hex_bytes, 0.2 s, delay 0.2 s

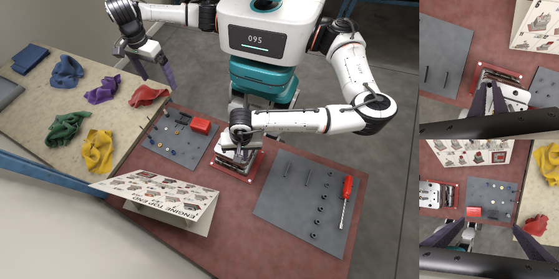R -272 507 536, 0 100 0, -88 0 48, 128. L 19 701 285, 0 100 0, -100 0 3, 15. Base. Camera 866, -13 88 47, 99 15 0

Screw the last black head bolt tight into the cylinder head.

8008008008008008000008027FB7FF7FB7FE25EE21800800800
